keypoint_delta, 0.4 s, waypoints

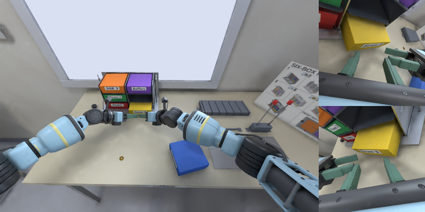R -76 536 475, -66 54 52, 75 48 46, 55. L -152 534 474, 68 53 51, 73 -47 -49, 55. Base. Head 0 44. Camera 593, 0 69 72, 100 0 0

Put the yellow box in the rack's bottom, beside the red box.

R501499504500499500500499500 L499499503 B500500500 E499500
